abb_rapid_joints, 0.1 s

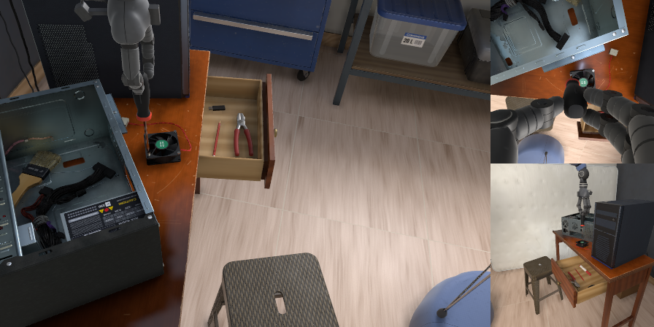R joints 120 57 -135 62 -81 22 -148, 785 -795 935, -3 -2 -100, -52 -85 4, 23, tips 0 -21 174, 15 24 177, -15 24 177. Torso joints 600. Camera 1034 -144 1470, -42 -51 -75, -82 56 8
MoveAbsJ [119.9,56.7,-135.4,62.1,-81.5,21.5,-148.1], vmax, fine, tool0;
g_MoveTo 22.6;
Set_thumb [0.0,-21.0,174.4];
Set_index [15.2,23.8,176.9];
Set_middle [-15.2,24.5,177.0];
Set_torso [600.5];

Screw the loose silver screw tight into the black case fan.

MoveAbsJ [119.6,56.6,-135.4,61.8,-81.3,21.5,-148.2], vmax, fine, tool0;
g_MoveTo 7.7;
Set_thumb [0.0,7.2,160.4];
Set_index [15.2,-2.0,166.1];
Set_middle [-15.2,-1.2,167.0];
